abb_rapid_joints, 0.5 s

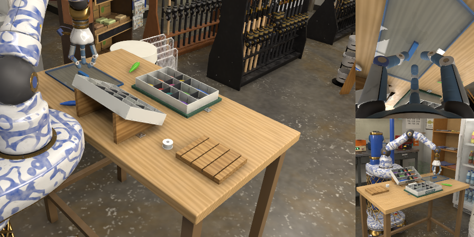R joints -43 47 -3 77 3 56 40, 480 372 64, 0 1 -100, 100 -1 0, 29, tips 0 -23 147, 20 11 147, -20 11 147. Torso joints 502. Base. Camera -218 -768 647, 63 56 -53, 69 -72 6
MoveAbsJ [-43.2,47.1,-2.9,76.9,2.8,55.8,40.0], vmax, fine, tool0;
g_MoveTo 29.5;
Set_thumb [0.0,-22.8,146.7];
Set_index [19.8,11.5,146.6];
Set_middle [-19.6,11.1,146.8];
Set_torso [502.5];
Set_base [0.0,0.0,0.0];

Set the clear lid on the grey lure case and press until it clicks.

MoveAbsJ [-43.5,49.7,-2.6,78.0,2.7,52.1,39.7], vmax, fine, tool0;
g_MoveTo 29.6;
Set_index [19.8,11.0,146.8];
Set_middle [-19.8,11.1,146.8];
Set_base [0.0,-0.1,0.0];
